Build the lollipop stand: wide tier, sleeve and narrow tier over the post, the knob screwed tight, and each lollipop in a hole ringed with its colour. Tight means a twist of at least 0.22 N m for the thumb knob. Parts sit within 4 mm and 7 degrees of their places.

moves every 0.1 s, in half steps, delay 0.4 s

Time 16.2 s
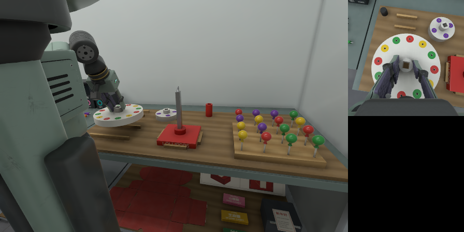C522 R446548409506586551599500488033e364527346

R589428479
R593436476e579426537
R601446474e590446555
R603458474e599468570
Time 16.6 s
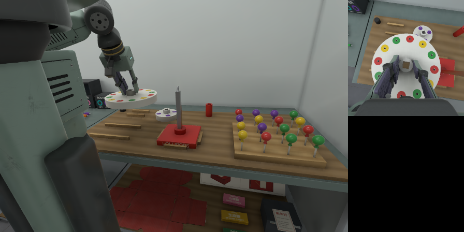C522 R462531404506586551599501488033e375508356

R605476474e603474564
R603490474e600476554
R577506479e573488537
R548518486e545500526
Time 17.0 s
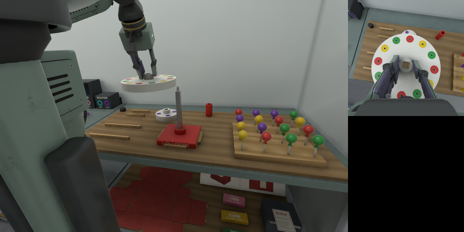C522 R482517399506586551599501488033e392493365

R520520495e519512519
Re509516518
R500502500
hold
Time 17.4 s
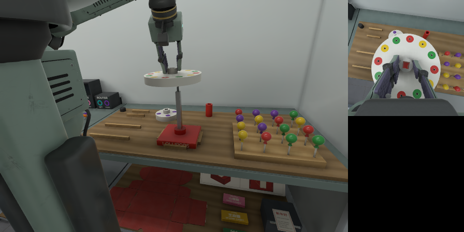C522 R502515393506586551599501488033e412488375

hold
R498502500
R498506500
R498510500
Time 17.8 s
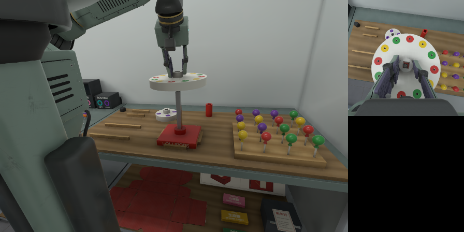C522 R504517393506586551599500487033e415490379

R498512500
R498510500
R500510500
R500510498
R500510498
